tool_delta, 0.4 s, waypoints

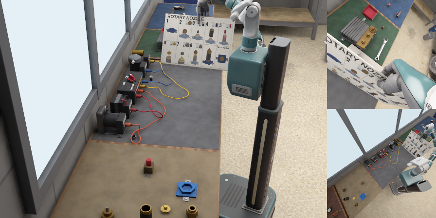R 226 869 2494, -10 88 -46, 20 47 86, 0, tips 15 41 124, 20 53 125, 4 54 125, -13 53 122, -28 52 110. Base. Camera 1128, 0 52 86, 100 0 0

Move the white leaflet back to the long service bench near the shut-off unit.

R499459474500500500500t505536479i499480490m501489494r501493497l502497499 B500500500
